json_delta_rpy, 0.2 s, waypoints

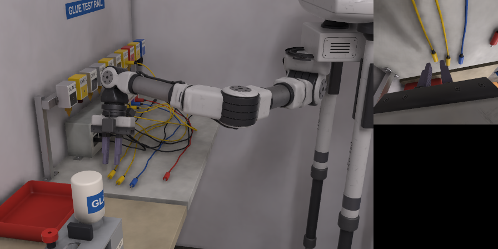R 801 184 48, 6 35 -94, -98 19 0, 21. Base. Camera 588 1285 573, 1 -93 -36, -100 0 -1

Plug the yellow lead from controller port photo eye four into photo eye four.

{"arm": {"position": {"x": 0.0, "y": 0.0, "z": -24.0}, "rotation": {"roll": 0.0, "pitch": 0.0, "yaw": -0.1}}, "base": {"forward": 0.0, "left": 0.2, "turn_left": 0.0}}
